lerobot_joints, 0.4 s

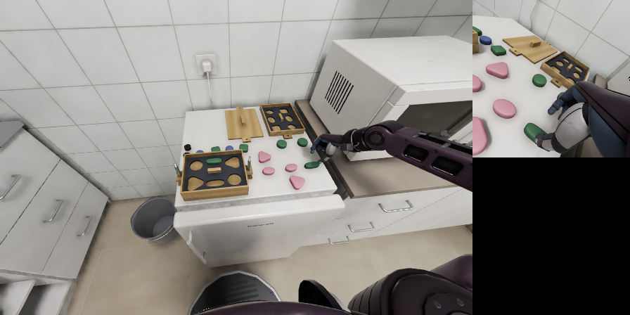R joints 80 86 -93 104 92 -38 14, 460 -354 65, -2 25 -97, 100 10 0, 20, tips 13 16 104, 13 62 105, 5 37 63, -8 34 56, -17 33 50. Torso joints 647. Base. Camera 126 -17 514, 64 -11 -76, -17 -99 0
{"j1.pos": 79.6, "j2.pos": 86.1, "j3.pos": -93.5, "j4.pos": 103.7, "j5.pos": 91.5, "j6.pos": -37.6, "j7.pos": 14.0, "grip.pos": 25, "thumb_x.pos": 12.9, "thumb_y.pos": 16.3, "thumb_z.pos": 104.4, "index_x.pos": 12.8, "index_y.pos": 61.8, "index_z.pos": 105.4, "middle_x.pos": 5.2, "middle_y.pos": 36.6, "middle_z.pos": 62.6, "ring_x.pos": -8.3, "ring_y.pos": 33.8, "ring_z.pos": 55.7, "little_x.pos": -17.4, "little_y.pos": 32.8, "little_z.pos": 50.1, "t1.pos": 647.2, "forward.pos": 0.0, "left.pos": 0.0, "turn_left.pos": 0.0}

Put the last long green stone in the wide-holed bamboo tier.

{"j1.pos": 79.1, "j2.pos": 86.4, "j3.pos": -93.7, "j4.pos": 103.4, "j5.pos": 91.3, "j6.pos": -36.9, "j7.pos": 14.4, "grip.pos": 24, "thumb_x.pos": 12.9, "thumb_y.pos": 16.5, "thumb_z.pos": 104.4, "index_x.pos": 12.6, "index_y.pos": 61.7, "index_z.pos": 105.6, "middle_x.pos": 5.1, "middle_y.pos": 36.9, "middle_z.pos": 62.3, "ring_x.pos": -7.6, "ring_y.pos": 33.9, "ring_z.pos": 55.3, "little_x.pos": -17.6, "little_y.pos": 33.0, "little_z.pos": 49.9, "t1.pos": 647.2, "forward.pos": 0.0, "left.pos": 0.0, "turn_left.pos": 0.0}
